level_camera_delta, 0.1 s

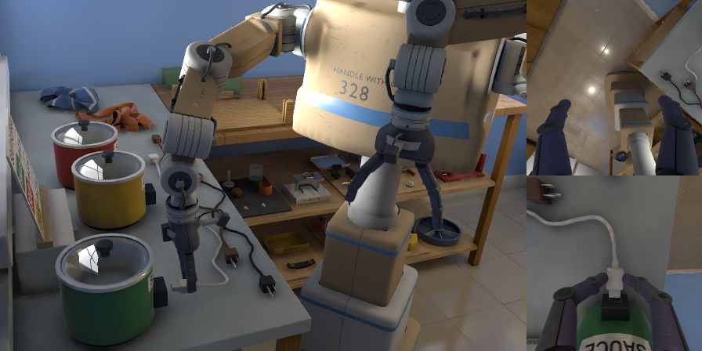R -104 679 873, 6 100 2, 31 0 -95, 19, tips 0 -17 145, 0 19 146. L 244 451 803, 0 100 0, -89 0 46, 126, tips 0 75 146, 0 -74 147. Base. Camera 738, 3 45 89, 100 -6 0

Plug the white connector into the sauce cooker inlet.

R496503498500500499485t500527486i500458475 L500500500 B500500500
